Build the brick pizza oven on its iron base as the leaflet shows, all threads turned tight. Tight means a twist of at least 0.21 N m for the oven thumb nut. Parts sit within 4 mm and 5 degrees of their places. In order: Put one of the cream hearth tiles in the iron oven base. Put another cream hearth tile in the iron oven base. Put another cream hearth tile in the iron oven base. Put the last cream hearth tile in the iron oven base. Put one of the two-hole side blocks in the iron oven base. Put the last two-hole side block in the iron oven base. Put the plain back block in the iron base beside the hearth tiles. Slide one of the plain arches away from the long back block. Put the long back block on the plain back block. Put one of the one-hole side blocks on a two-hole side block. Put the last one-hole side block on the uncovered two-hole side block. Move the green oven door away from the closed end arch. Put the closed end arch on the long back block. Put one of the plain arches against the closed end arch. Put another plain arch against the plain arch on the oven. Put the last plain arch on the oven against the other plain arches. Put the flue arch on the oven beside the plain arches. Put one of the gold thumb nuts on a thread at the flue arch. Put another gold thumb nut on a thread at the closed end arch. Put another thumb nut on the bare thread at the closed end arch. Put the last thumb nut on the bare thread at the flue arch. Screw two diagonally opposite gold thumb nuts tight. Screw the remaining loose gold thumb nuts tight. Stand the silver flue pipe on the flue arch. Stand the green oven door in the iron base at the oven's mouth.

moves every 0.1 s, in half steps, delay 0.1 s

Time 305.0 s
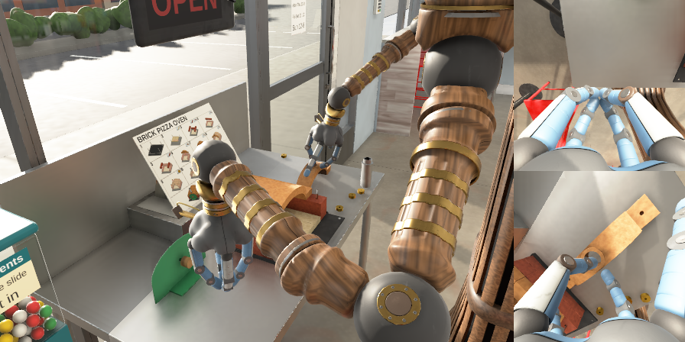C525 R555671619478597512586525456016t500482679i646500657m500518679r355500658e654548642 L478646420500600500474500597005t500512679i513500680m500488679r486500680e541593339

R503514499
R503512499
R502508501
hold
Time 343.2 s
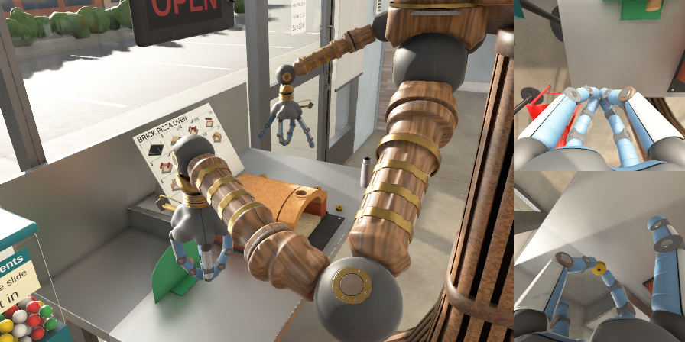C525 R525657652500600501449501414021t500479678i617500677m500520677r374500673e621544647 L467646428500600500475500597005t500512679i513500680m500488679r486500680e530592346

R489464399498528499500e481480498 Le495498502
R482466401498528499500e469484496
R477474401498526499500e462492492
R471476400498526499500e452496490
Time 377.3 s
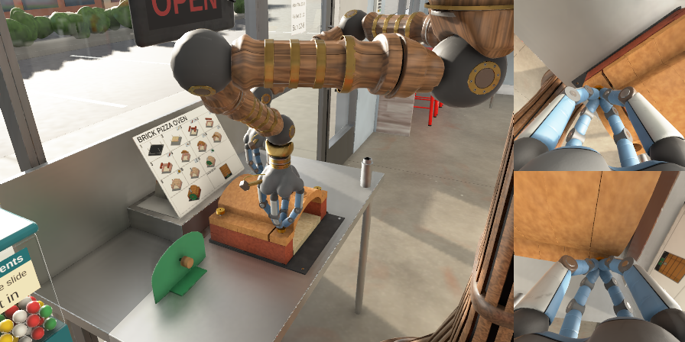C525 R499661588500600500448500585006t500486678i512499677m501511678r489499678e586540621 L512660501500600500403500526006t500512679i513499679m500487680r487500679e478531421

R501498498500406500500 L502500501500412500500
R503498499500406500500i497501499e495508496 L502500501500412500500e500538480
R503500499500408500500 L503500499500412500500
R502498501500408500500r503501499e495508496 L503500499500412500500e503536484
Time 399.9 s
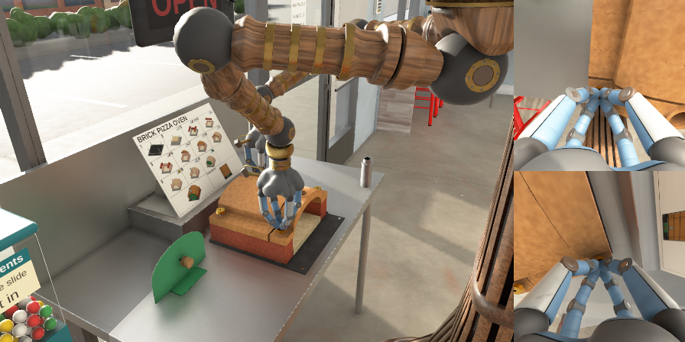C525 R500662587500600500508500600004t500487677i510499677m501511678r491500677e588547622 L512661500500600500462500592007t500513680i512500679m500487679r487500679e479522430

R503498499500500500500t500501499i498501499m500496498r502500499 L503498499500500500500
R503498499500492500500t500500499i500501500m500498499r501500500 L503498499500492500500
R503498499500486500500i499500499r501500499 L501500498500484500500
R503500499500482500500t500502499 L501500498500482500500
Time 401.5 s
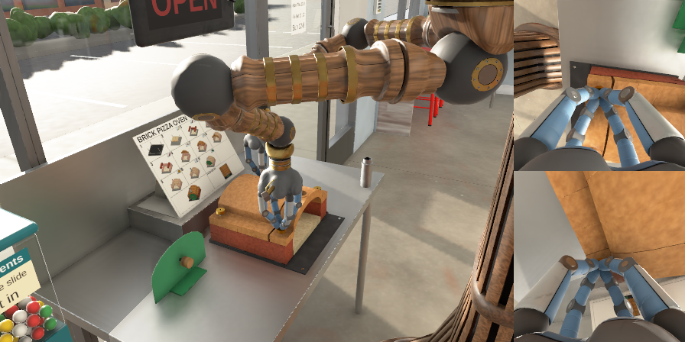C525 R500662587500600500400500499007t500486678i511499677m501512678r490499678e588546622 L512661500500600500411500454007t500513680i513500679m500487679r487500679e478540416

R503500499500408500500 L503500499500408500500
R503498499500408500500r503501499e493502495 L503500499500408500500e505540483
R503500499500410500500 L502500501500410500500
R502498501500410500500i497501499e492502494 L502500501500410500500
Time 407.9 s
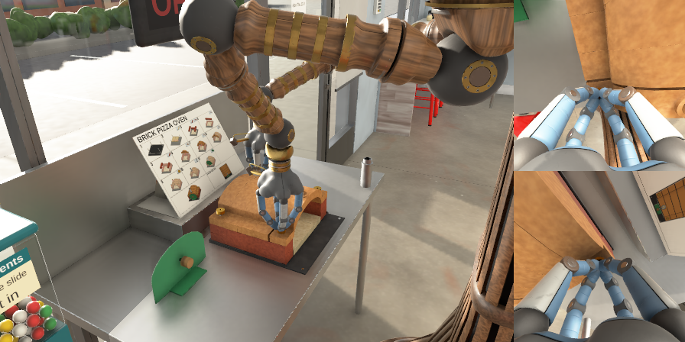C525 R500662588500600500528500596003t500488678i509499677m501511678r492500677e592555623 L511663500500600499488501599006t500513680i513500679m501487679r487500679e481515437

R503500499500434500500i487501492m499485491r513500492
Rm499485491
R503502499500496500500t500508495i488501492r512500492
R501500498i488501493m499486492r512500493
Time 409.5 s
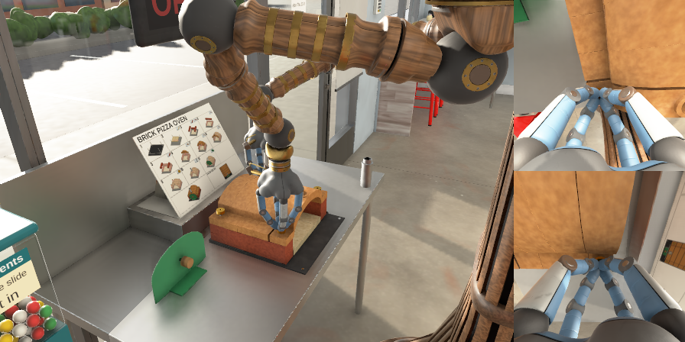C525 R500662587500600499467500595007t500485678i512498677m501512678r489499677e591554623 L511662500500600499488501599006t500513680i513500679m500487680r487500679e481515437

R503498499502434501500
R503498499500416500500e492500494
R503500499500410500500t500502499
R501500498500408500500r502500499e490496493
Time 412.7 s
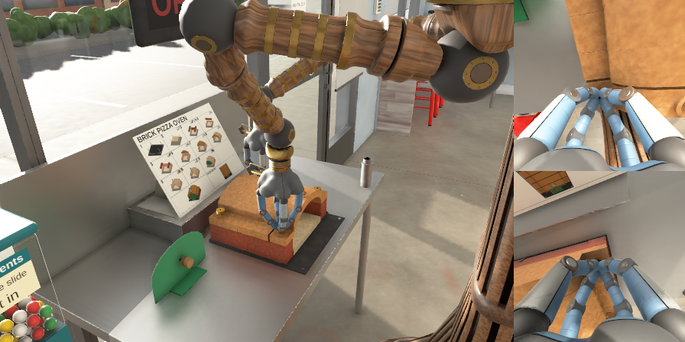C525 R500663587500600500600500497003t500488677i509499676m500511677r491500677e588548622 L512662500500600499488501599006t500513680i513500679m500487679r488500679e481515438

R501508498500582500500i482501489m500479487r519500488
R501508498500594500500t500512493m499480488r518501489e493512495
R501510498500596500500i483501489m499481488e495512496
R502512496500596500500t500511493r517501489e493514495
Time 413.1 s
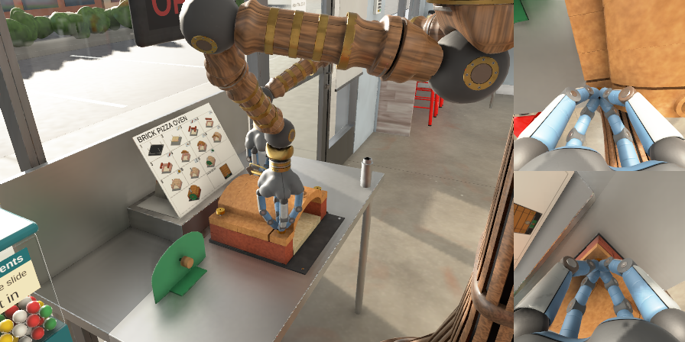C525 R500663588500600500582500442003t500488677i509499677m501510677r492500677e588548622 L512662500500600499488501599006t500513680i513500679m500487679r488500679e481515438

R502514496500596500500t500511494i484501490m499482489r516500490e498520495
R501516498500596500500t500510494i485501490r515500490e498520495
R501516498499596502500m498483490e495516496
R503518499500596500500e498522495
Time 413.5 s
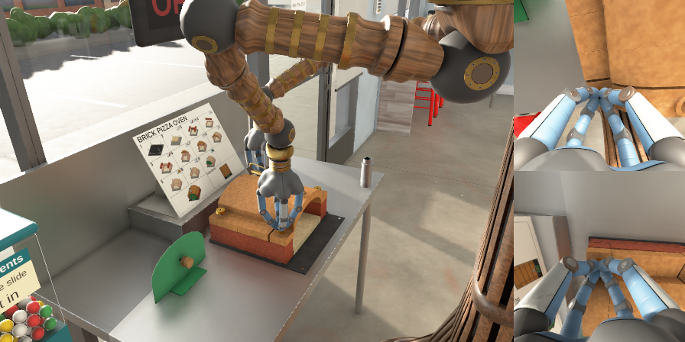C525 R499663587499600500515501401003t500488677i510498677m502510677r492500677e588549622 L512662500500600499488501599006t500513680i513500679m500487679r488500679e481515438

R504520500498596499500t500509495i486502492m498485491r513500492e498524495
R504522500498598499500t500510495i485502491m497484491r514500491e498522495
R504522500498598499500t500511494i483502490m497482489r515500490e498526495
R504524500498596499500i482502489r517500489e498526495
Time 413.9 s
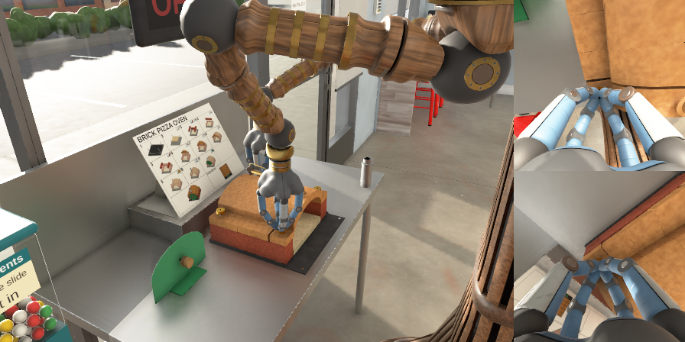C525 R499663587499600500453500412002t500488677i510498677m503510677r492500677e589550622 L512662500500600499488501599006t500513680i513500679m500487679r488500679e481515438

R505526498498596499500i483502489r516500489e502532496
R506528496498596499500e517574496
R506528496498596499500i483502490r516500490e534618493
R508528497498598499500e529606488
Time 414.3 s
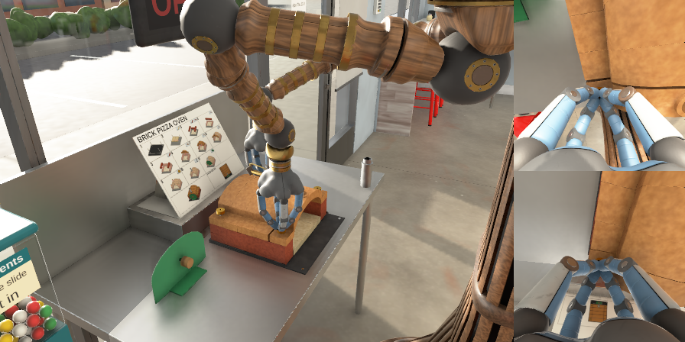C525 R499663588499600500404499473002t500489677i510498677m503510677r492500677e593563622 L512662500500600499488501599006t500513680i513500679m500487679r488500679e481515438

R508528497498598499500i483502489r516500489
R507528499500598500500
R507528499500598500500e505538489
R508528497498596499500i482502489m497481489r517499489e503536488
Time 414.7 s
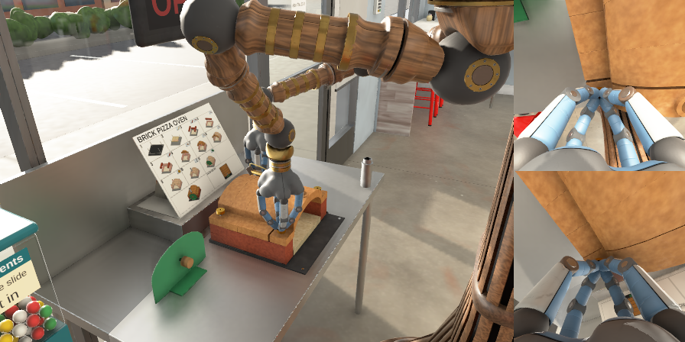C525 R499663587499600500410499544002t500489677i510498677m504510677r492501676e596571621 L512662500500600499488500599006t500513680i513500679m500487679r488500679e481515438

R507528499498596499500t500511494e504540486
R509528499499598497500m496481488r517499489e506542485
R509528499499600497500e504542485
R509528499499600497500e507544483
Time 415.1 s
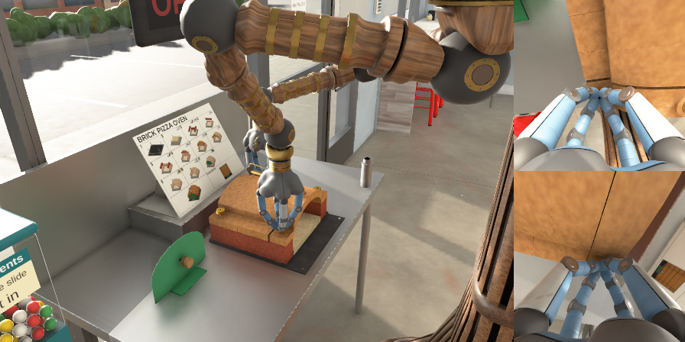C525 R499663587499600500453500588001t500489677i510498677m503510677r492501676e597576620 L511662500500600499488501599006t500513680i513500679m500487679r488500679e481515438

R507528499500602500500e507542483
R507528499500602500500m496481489e505540483
R507528499499602497500e504542480
R507528499499600497500e503544477
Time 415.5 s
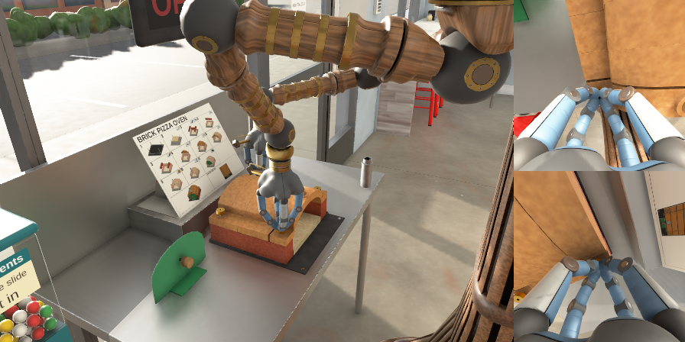C525 R499663588499600500536501593001t500489677i510498677m504510677r492501676e599584617 L512662500500600499488501599006t500513680i513500679m500487679r488500679e481515438

R507528499501574498500e503536482
R507528499501536498500m496482489r516499490
hold
Rt500510494
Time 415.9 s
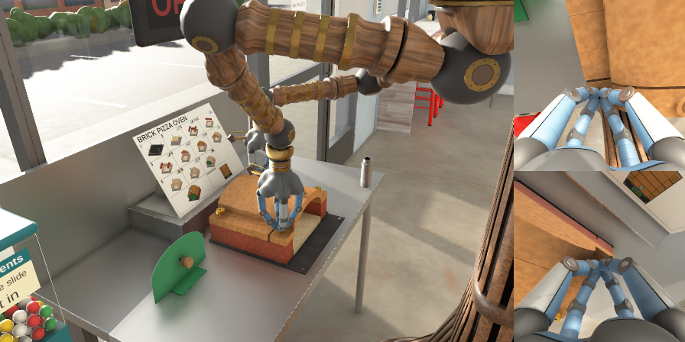C525 R499663588499600500564501576001t500489677i510498677m504510677r492501676e600587616 L512662500500600499488501599006t500513680i513500679m500487679r488500679e481515438

hold
R508522497i483502490
R508512497t500511494i482502489
R508504497m496481489r517499489
R508494497
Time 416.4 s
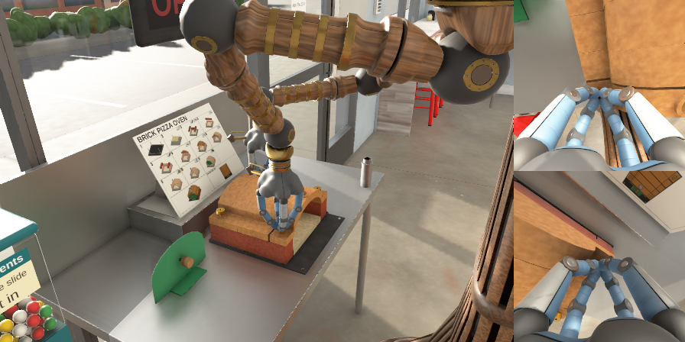C525 R499663588499600500564500576002t500488677i510498677m503510677r492500677e600587616 L511662500500600499488501599006t500513680i513500679m499487680r487500679e481515438

R508492497500476500500 Lm501501499
R505494498500436500500t500511494i483502490m497482489r516500490e492474509
R503496499500410500500t500510494i485502491m497484490r514500491
R500496500500426500500t500509495i486502492m497485491r513500492
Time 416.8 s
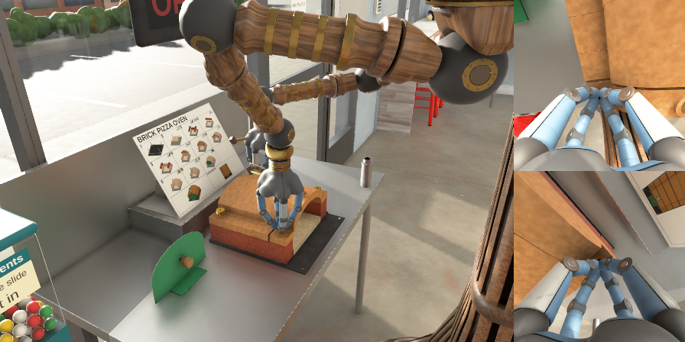C525 R500662588499600500537500593003t500488678i510498677m503510678r492500677e600585617 L511662500500600499488501599006t500513680i513500679m500487679r488500679e481515438

R501498498500468500500t500498501i502502501m498501501r497500501e491486501
R503500499500494500500t500502499i496502498m498495497r503500498 Lm500501500
R503500499t500507496i490502494m498489493r509500494
Rt500504498i494502497m498493496r506500497
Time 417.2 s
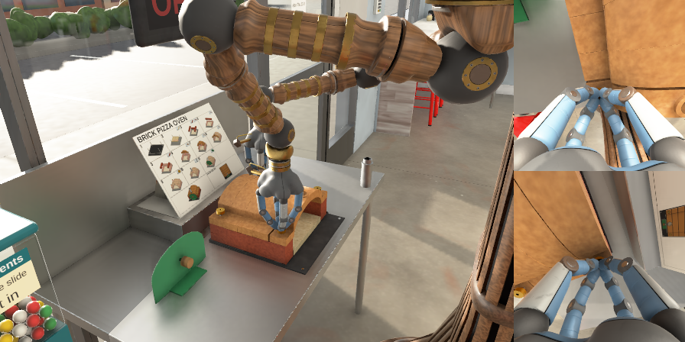C525 R500662588500600500513500599005t500486678i511498678m502511678r490500678e599581619 L511662500500600499488501599006t500513680i513500679m500487679r488500679e481515438

R503498499500500500500t500502499i497502499m498497498r502500499
R503498499500488500500
R501500498500476500500r503500499
R501500498500470500500i497501498
R503498499500468500500
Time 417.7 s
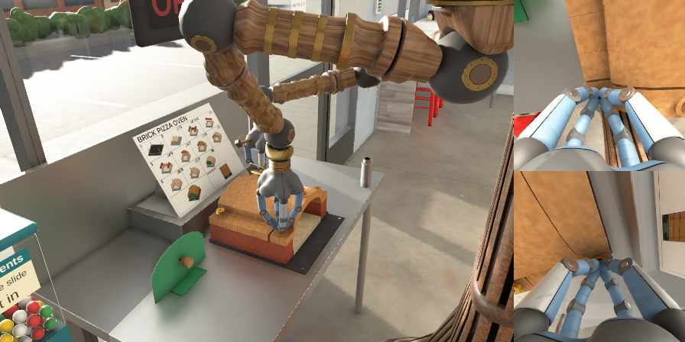C525 R500662587500600500501500600006t500487678i511499678m501512678r489500678e599580619 L511662500500600499488501599006t500513680i513500679m500487680r488500679e481515438

R502498501500446500500e489478504
R502498501500420500500
R501498498500408500500
R501500498500404500500e488474503
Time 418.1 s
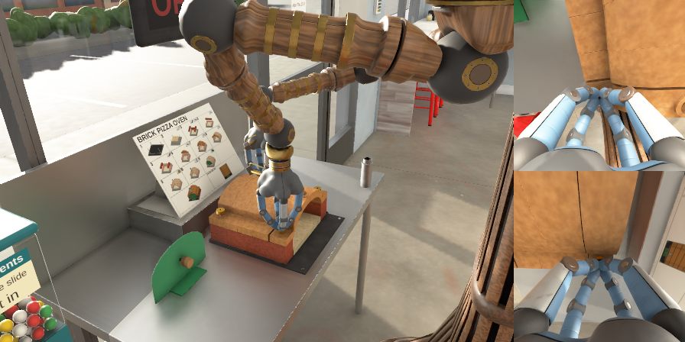C525 R500662588500600500454500589006t500487678i511499678m501512678r490500678e598576620 L511662500500600499488501599006t500513680i513500679m500487679r488500679e481515438

R503500499500404500500
R502498501500404500500e488476502
R503498499500404500500
R503498499502404501500e488478502
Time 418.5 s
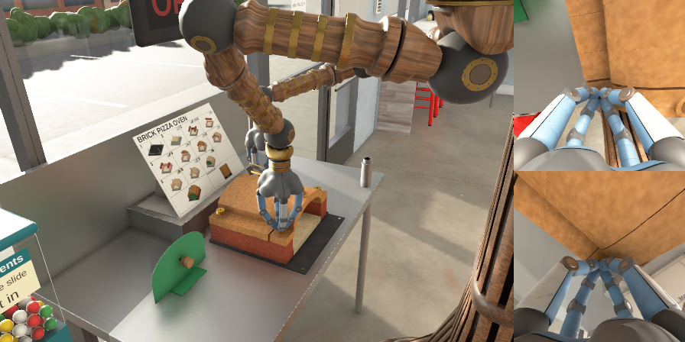C525 R500662588500600500406500534006t500487678i511499678m501512678r490500678e597570622 L511662500500600499488501599006t500513680i513500679m500487680r488500679e481515438

R502498496500404500500
R501498498500404500500e487482499
R501498498500406500500
R501498498500406500500e488484497
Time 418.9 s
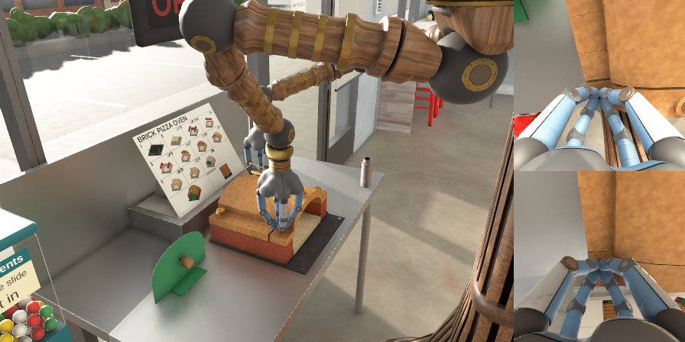C525 R500662588499600500407500462006t500487678i511499678m501512678r490500678e595565622 L511662500500600499488501599006t500513680i513500679m500487679r488500679e481515438

R503498499500404500500e486476498
R503498499500404500500e484470497
R503498499500406500500
R500498500500408500500e488482497
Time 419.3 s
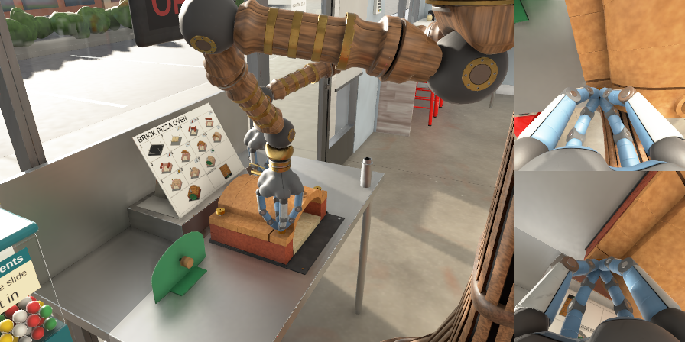C525 R500662587500600500457500410006t500487678i511499678m501512678r490500678e593560623 L511662500500600499488501599006t500513680i513500679m500487680r488500679e481515438

R503500499500410500500
R503496499502410501500
R503498499500408500500e491490496
R503498499500408500500
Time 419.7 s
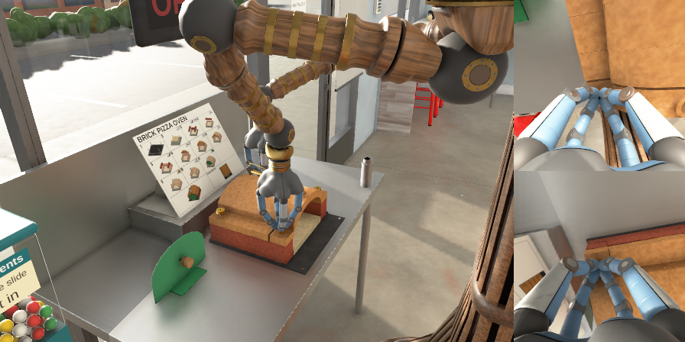C525 R500662588500600500517500401006t500487678i511499678m501512678r490500678e592557623 L511662500500600499488501599006t500513680i513500679m500487679r488500679e481515438

R501498498500408500500
R501498498499408502500e491492496
R501498498499408502500
R503498499502408501500
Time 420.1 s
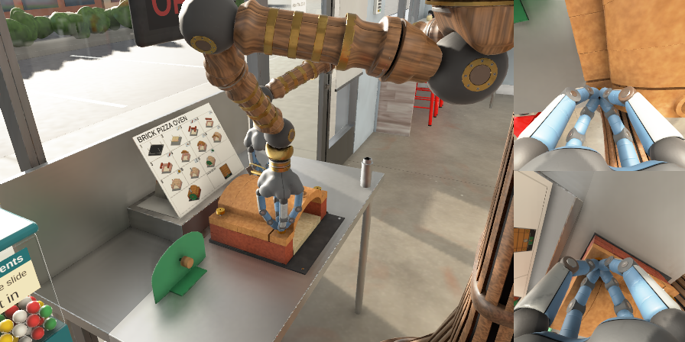C525 R500662588500600500577500436006t500487678i511499678m501512678r490500678e591555623 L511662500500600499488501599006t500513680i513500679m500487679r488500679e481515438

R503502499502418501500e492500494
R503506499500452500500
R503508499
R503508499
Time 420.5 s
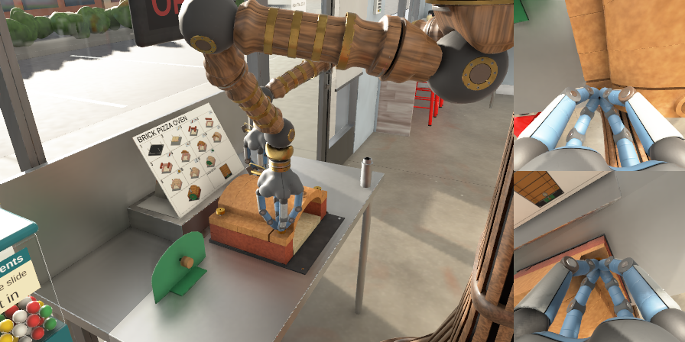C525 R500663588500600500599500488006t500487678i511499678m501512678r490500678e591553622 L511662500500600499488501599006t500513680i513500679m500487679r488500679e481515438

Rt500505497i492501495m499490495r508500495
Rt500509495i487501492m499486492r513500492
Rm499485492
R501508498500510500500t500510495i486501492m499484491r514500491
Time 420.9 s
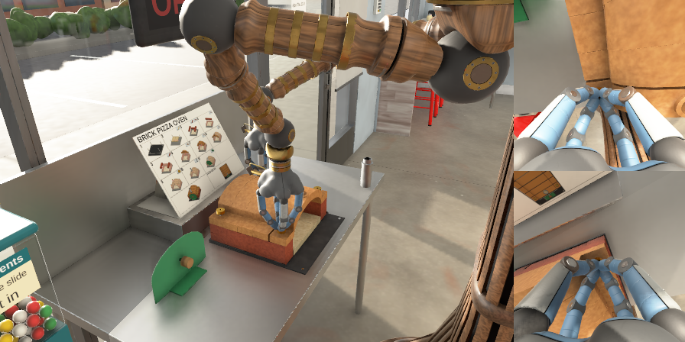C525 R500663588500600500599500488004t500488677i510499677m501511678r491500677e591554622 L512662500500600499488501599006t500513680i513500679m500487679r488500679e481515438

R501508498500546500500i486501491r514500491e515564496
R501510498500582500500i486501492e525588493
R503512499500596500500t500508495r513500492
R503514499500598500500i488501493m498486492r512500493
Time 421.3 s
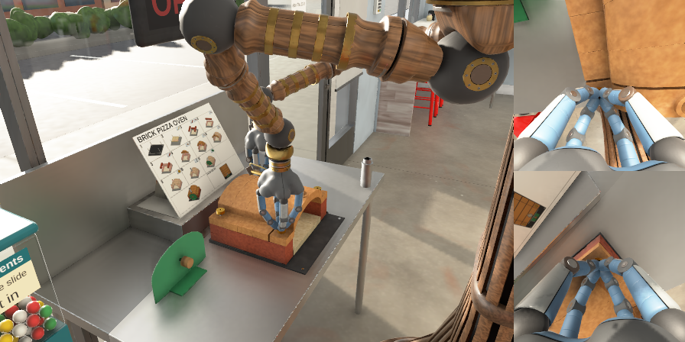C525 R500663587500600500586500449002t500489677i510499677m502511678r491500677e594563622 L511662500500600499488501599006t500513680i513500679m500487679r488500679e481515438

R503516499500600500500t500507496m498487493r511500493e501532492
R503516499500600500500r512500493e499530491
R503518499500598500500i487501492m498486492e500534489
R503520499500598500500t500508495e501536487
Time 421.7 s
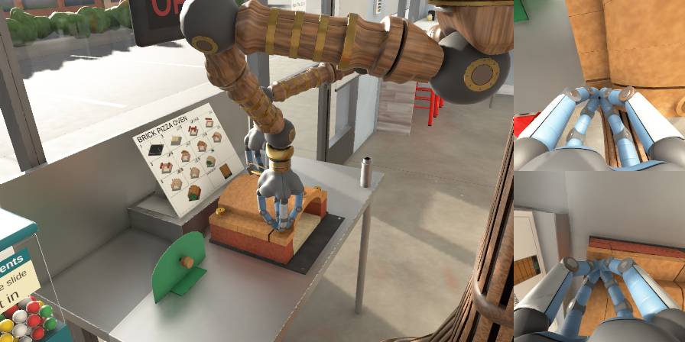C525 R500663588499600500530500404002t500488677i510499677m502510677r491500677e596569622 L512662500500600499488501599006t500513680i513500679m500487679r488500679e481515438

R503522499498600499500e501534487
R503524499498600499500i486502492r513499492
R503524499499600497500t500509495i485502491m497484491r514500491
R503526499501600498500t500511494i485503491m497484491r515500491
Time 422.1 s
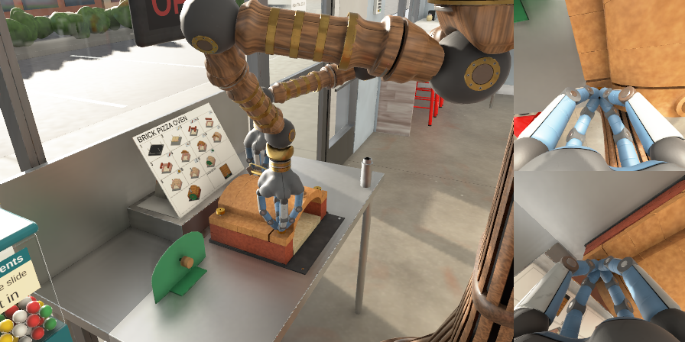C525 R500663587500600499449499414003t500487678i510496677m503509677r492500676e598576620 L512662500500600499488501599006t500513680i513500679m500487679r488500679e481515438

R503526499500600500500t500512493i484504490m497483490r515500490e503540484
R502528501500600500500t500513493i483504490m496483490r516500490e504536485
R502528501500600500500e503540482
R502528501501600498500e504542480
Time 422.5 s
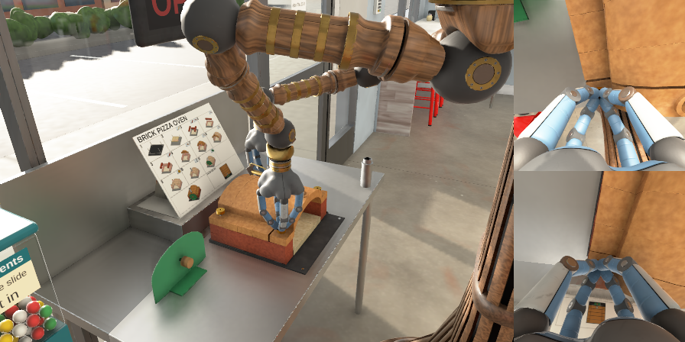C525 R500663587499600499407499462002t500487678i510496676m504508676r493500676e599580618 L512662500500600499488500599006t500513680i513500679m500487679r488500679e481515438

R502528501501600498500e502542479
R502528501500600500500e504542480
R503528503500600500500t500513493i484505491m496485491r515500491e506546476
R503528503501596498500t500512493r514500491e504544476
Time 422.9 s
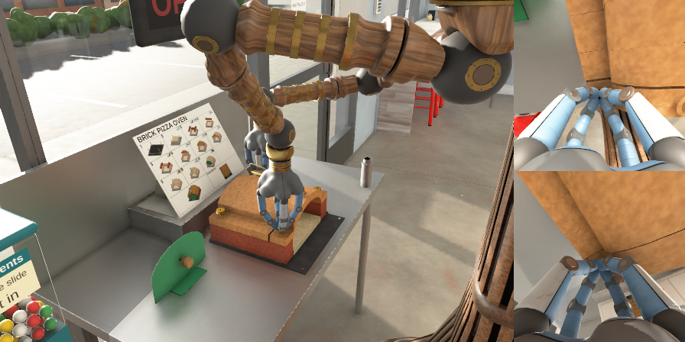C525 R499663587499600499410499543002t500486678i510495676m505508676r493500676e601589615 L512662500500600499488500599006t500513680i513500679m500487679r488500679e481515438

R503528503501592498500e502540475
R503528503501588498500i485505492m495486492r513500492e501526483
R503528503501592498500e501524483
R505528504501598498500e503536477
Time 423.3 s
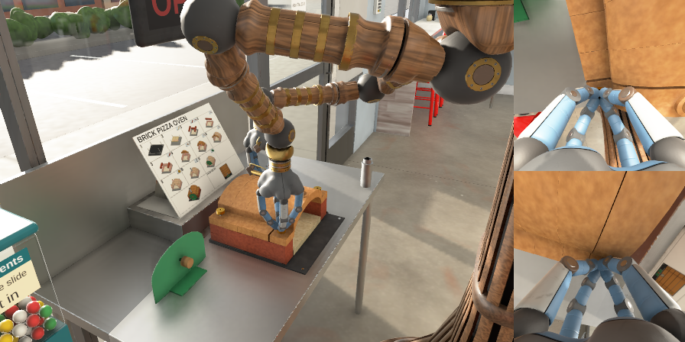C525 R499663587499600499457500590002t500486678i510495676m505508676r493500676e601594612 L512662500500600500488500599006t500513680i513500679m500487679r488500679e481515438

R505528504501602498500e504542471
R505528504501604498500e505544467
R507528505501606498500e503544467
R507528503501606498500e503542467
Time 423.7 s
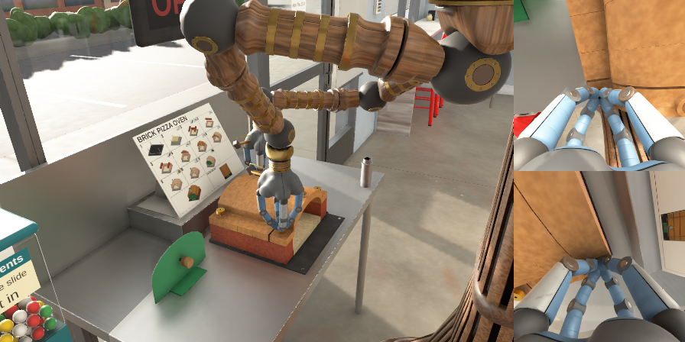C525 R499663587499600500532501595002t500486678i510495676m504508676r493500676e602602607 L511662500500600500488500599006t500513680i513500679m500487679r488500679e481515438

R507528503499584497500e502534470
R509528504499544497500
R509528504
hold
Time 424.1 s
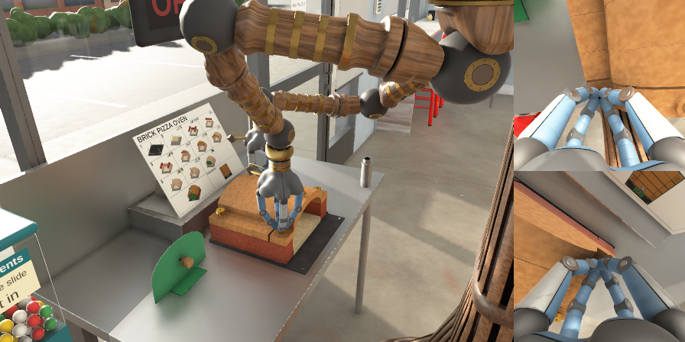C525 R499663587498600500565501576002t500486678i510495676m504508676r493500676e602605604 L511662500500600500488500599006t500513680i513500679m500487679r488500679e481515438

hold
R509520504
R509510504
R509502504
R509494504501496498500 Lm500501499
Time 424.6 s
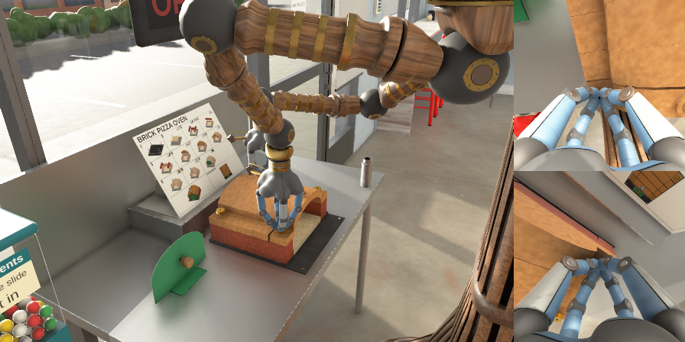C525 R499663587499600500565501576003t500486678i510496677m504508676r492499676e602605603 L511662500500600499488501599006t500513680i513500679m500487680r488500679e481515438

R508494501501458498500t500511494
R504494500500438500500i487504492m496486492r512500492e494472519
R502496501500464500500t500509495i488503493m496488493r510500494
hold
